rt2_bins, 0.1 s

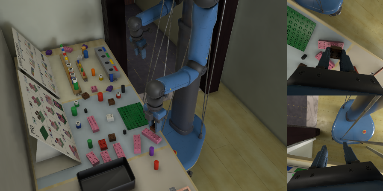R 75 -216 88, -19 -2 -98, -9 100 0, 46. L 375 279 82, -2 2 -100, -11 99 2, 30. Base. Camera 958 941 1056, -46 -59 -67, -79 61 0

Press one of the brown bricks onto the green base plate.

0 128 128 128 128 128 128 130 123 110 126 128 128 116 254 128 128 128
